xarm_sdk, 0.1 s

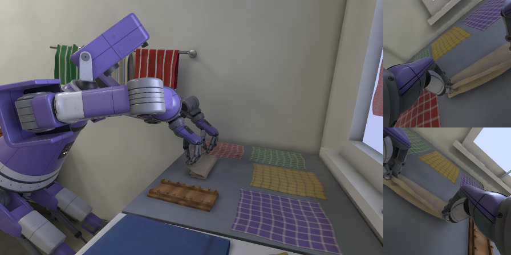R 501 79 834, 0 0 -100, 98 -20 0, 0, tips 14 40 125, 21 50 126, 5 51 125, -13 47 121. L 556 248 828, 0 0 -100, -99 17 0, 0, tips 15 -37 126, 22 -50 125, 3 -45 125, -13 -47 122. Base. Camera 593 -818 1157, -11 97 -21, 99 12 6
right.set_servo_cartesian([501.3, 79.2, 833.9, -179.9, 0.1, 78.3])
right.set_gripper_position(0)
right.move_thumb(14.2, 39.6, 125.1)
right.move_index(21.5, 50.0, 125.5)
right.move_middle(4.7, 51.1, 125.4)
right.move_ring(-12.6, 47.0, 121.4)
left.set_servo_cartesian([555.6, 248.5, 828.1, 179.7, 0.1, -99.9])
left.set_gripper_position(0)
left.move_thumb(15.5, -37.3, 125.7)
left.move_index(22.2, -49.7, 125.4)
left.move_middle(2.7, -45.4, 124.5)
left.move_ring(-12.9, -46.5, 121.8)
base.move(0.0, 0.0, 0.0)

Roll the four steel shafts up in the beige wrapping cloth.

right.set_gripper_position(1)
right.move_thumb(18.1, 71.0, 110.4)
right.move_index(19.1, 32.9, 117.5)
right.move_middle(4.8, 42.9, 121.1)
right.move_ring(-12.6, 47.1, 121.4)
left.set_servo_cartesian([555.5, 248.6, 828.1, 179.7, 0.1, -99.9])
left.move_thumb(18.3, -70.5, 110.4)
left.move_index(18.6, -31.4, 116.4)
left.move_middle(4.6, -38.6, 120.2)
